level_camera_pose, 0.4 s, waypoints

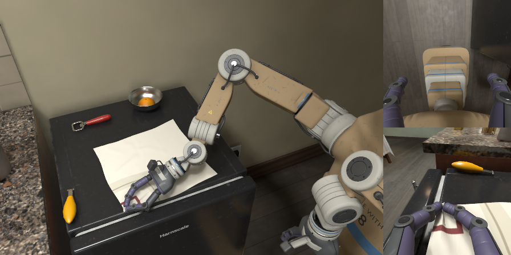R -177 764 552, -80 41 -44, -48 1 88, 0, tips 0 -15 146, 0 1 145. L 252 704 346, 0 100 0, -40 0 92, 126, tips 0 75 146, 0 -74 147. Camera 775, 0 66 75, 100 0 0
R456691388420541456452501588000t500500500i500500500 L563676336500600500460500592126t500500500i500500500

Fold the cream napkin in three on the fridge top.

R454688390420541457453501588000t500507497i500495498 L563676337500600500460500592126
